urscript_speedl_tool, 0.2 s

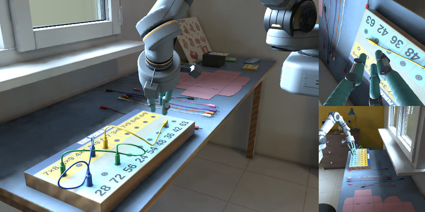R 2 306 816, 1 80 61, 69 43 -58, 24. Camera 430, 0 35 94, 100 0 0

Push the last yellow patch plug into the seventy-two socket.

speedl(in_tool([0.024, 0.032, 0.083, 0.00, 0.18, -0.86]), a=5)
rq_move(207)
